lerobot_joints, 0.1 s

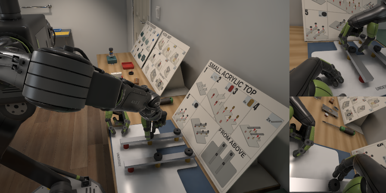R joints 109 57 -136 110 109 -23 -29, 436 -206 61, 1 0 -100, 47 88 1, 31, tips 15 24 124, 24 70 125, 7 71 126, -10 41 66, -22 39 59. L joints 5 10 -54 120 -3 -60 74, 330 -122 28, 0 -71 -71, -100 1 0, 20, tips 15 -29 124, 24 -64 125, 7 -64 125, -10 -40 67, -21 -39 60. Torso joints 405. Base. Camera 278 -810 544, 20 86 -47, 97 -22 0
{"right_j1.pos": 109.0, "right_j2.pos": 57.3, "right_j3.pos": -136.2, "right_j4.pos": 110.1, "right_j5.pos": 109.2, "right_j6.pos": -22.9, "right_j7.pos": -28.8, "right_grip.pos": 33, "right_thumb_x.pos": 15.5, "right_thumb_y.pos": 23.8, "right_thumb_z.pos": 124.0, "right_index_x.pos": 24.1, "right_index_y.pos": 69.7, "right_index_z.pos": 124.8, "right_middle_x.pos": 6.9, "right_middle_y.pos": 70.8, "right_middle_z.pos": 125.8, "right_ring_x.pos": -9.9, "right_ring_y.pos": 40.7, "right_ring_z.pos": 65.6, "right_little_x.pos": -21.5, "right_little_y.pos": 39.3, "right_little_z.pos": 59.1, "left_j1.pos": 4.8, "left_j2.pos": 10.4, "left_j3.pos": -53.6, "left_j4.pos": 120.5, "left_j5.pos": -2.9, "left_j6.pos": -60.3, "left_j7.pos": 74.2, "left_grip.pos": 21, "left_thumb_x.pos": 15.2, "left_thumb_y.pos": -29.2, "left_thumb_z.pos": 124.2, "left_index_x.pos": 23.7, "left_index_y.pos": -64.2, "left_index_z.pos": 125.4, "left_middle_x.pos": 6.6, "left_middle_y.pos": -64.2, "left_middle_z.pos": 125.4, "left_ring_x.pos": -9.7, "left_ring_y.pos": -40.0, "left_ring_z.pos": 66.5, "left_little_x.pos": -20.7, "left_little_y.pos": -38.9, "left_little_z.pos": 59.7, "t1.pos": 405.2, "forward.pos": 0.0, "left.pos": 0.0, "turn_left.pos": 0.0}

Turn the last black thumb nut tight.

{"right_j1.pos": 101.7, "right_j2.pos": 59.1, "right_j3.pos": -125.8, "right_j4.pos": 106.3, "right_j5.pos": 117.1, "right_j6.pos": -32.0, "right_j7.pos": -45.4, "right_grip.pos": 32, "right_thumb_x.pos": 15.4, "right_thumb_y.pos": 23.9, "right_thumb_z.pos": 124.0, "right_index_x.pos": 24.1, "right_index_y.pos": 69.8, "right_index_z.pos": 124.8, "right_middle_x.pos": 6.9, "right_middle_y.pos": 70.9, "right_middle_z.pos": 125.7, "right_ring_x.pos": -9.9, "right_ring_y.pos": 40.6, "right_ring_z.pos": 65.0, "right_little_x.pos": -20.9, "right_little_y.pos": 39.5, "right_little_z.pos": 58.7, "left_j1.pos": 4.9, "left_j2.pos": 10.5, "left_j3.pos": -53.6, "left_j4.pos": 120.1, "left_j5.pos": -2.5, "left_j6.pos": -60.5, "left_j7.pos": 74.2, "left_grip.pos": 23, "left_thumb_x.pos": 15.2, "left_thumb_y.pos": -29.1, "left_thumb_z.pos": 123.8, "left_index_x.pos": 23.8, "left_index_y.pos": -63.8, "left_index_z.pos": 125.1, "left_middle_x.pos": 5.6, "left_middle_y.pos": -68.4, "left_middle_z.pos": 126.5, "left_ring_x.pos": -9.9, "left_ring_y.pos": -40.1, "left_ring_z.pos": 65.9, "left_little_x.pos": -21.2, "left_little_y.pos": -39.0, "left_little_z.pos": 59.8, "t1.pos": 404.1, "forward.pos": 0.1, "left.pos": -0.1, "turn_left.pos": 0.0}
